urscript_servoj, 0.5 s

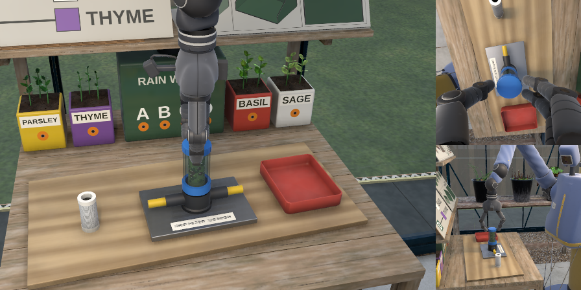R joints 146 -1 -137 109 -28 40 -142, 659 107 169, 0 1 -100, 94 -33 0, 55, tips 0 -39 177, 15 38 178, -15 39 178. Torso joints 467. Camera -59 382 648, 77 -34 -54, -39 -92 3
servoj([2.5542, -0.0250, -2.3909, 1.8979, -0.4954, 0.7043, -2.4739])
rq_move(162)
set_thumb([0.000, -0.039, 0.177])
set_index([0.015, 0.038, 0.178])
set_middle([-0.015, 0.039, 0.178])
set_torso([0.467])

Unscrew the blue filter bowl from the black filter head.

servoj([2.4167, 0.0803, -2.1951, 1.8759, -0.8089, 0.6491, -1.7088])
rq_move(160)
set_thumb([0.000, -0.041, 0.177])
